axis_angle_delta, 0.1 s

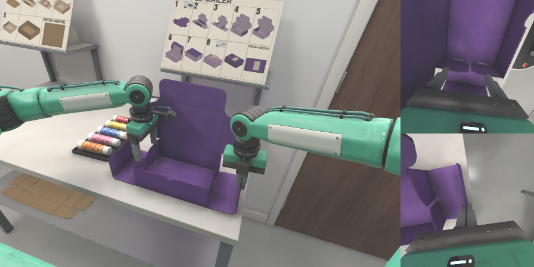R 552 -221 73, 0 -8 -100, -1 -100 8, 3. L 585 107 87, 2 -1 -100, -100 3 -2, 90. Base. Camera 108 -194 521, 81 20 -55, 28 -96 7

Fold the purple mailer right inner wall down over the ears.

right position: 0.0 1.2 2.4; rotation: -1.00 0.02 0.09 5.6; gripper: 0.0
left position: -0.1 0.0 -1.3; rotation: 0.31 0.94 -0.11 1.0; gripper: 9.0
base: 0.0 0.0 0.0
